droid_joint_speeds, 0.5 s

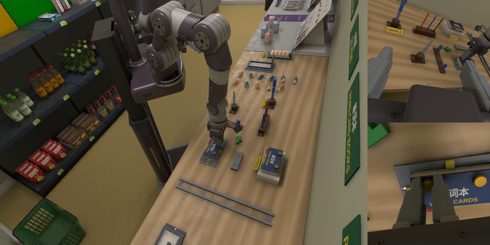R joints 53 31 54 102 1 -6 163, 204 -381 42, -1 1 -100, -61 -79 0, 15. L joints 26 14 57 124 -86 -74 4, 299 66 258, 41 -87 -29, -81 -49 33, 94. Torso joints 850. Base. Camera 39 -976 813, 3 71 -71, 96 -22 -17

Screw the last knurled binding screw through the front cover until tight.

[0.00, 0.00, 0.00, 0.00, 0.01, 0.00, -0.01, 0.51, 0.00, 0.00, 0.00, 0.00, 0.00, 0.00, 0.00, 0.00, 0.000, 0.000, 0.000, 0.000]
